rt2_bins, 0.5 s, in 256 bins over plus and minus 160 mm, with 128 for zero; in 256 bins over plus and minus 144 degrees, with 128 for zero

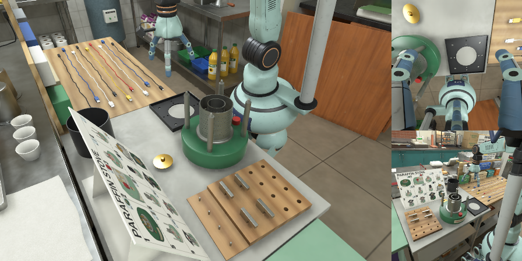R 366 -36 258, -1 0 -100, -57 -82 0, 142, tips 0 -82 146, 71 41 147, -71 41 147. Base. Camera 746 679 627, -43 -64 -64, -83 56 0

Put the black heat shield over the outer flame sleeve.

0 128 128 128 128 128 128 0 128 128 128 128 128 128 128 128 128 133 106 128
